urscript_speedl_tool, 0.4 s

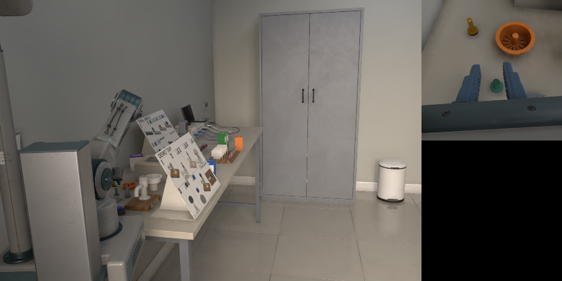R -469 591 1786, 1 64 77, 100 0 -1, 30. Base. Camera 654, -1 22 97, 100 4 0

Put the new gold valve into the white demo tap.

speedl(in_tool([0.132, -0.089, 0.111, -0.19, 0.11, 0.15]), a=5)
rq_move(186)
set_base([0.000, 0.000, 0.000])
